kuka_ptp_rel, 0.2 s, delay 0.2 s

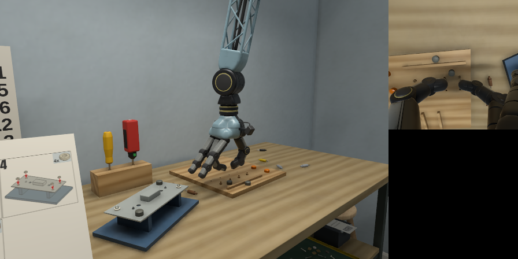R joints 36 68 7 102 -30 12 -63, 583 -303 69, 0 1 -100, 51 86 0, 21, tips 0 -24 158, 30 125 157, 0 21 160, -30 122 159. Torso joints 800. Camera 297 537 349, 43 -89 -17, -90 -43 -2

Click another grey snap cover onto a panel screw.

PTP_REL {A1 0.10, A2 0.39, A3 0.16, A4 -0.46, A5 -0.07, A6 0.26, A7 -0.13}
GRIP(21.7)
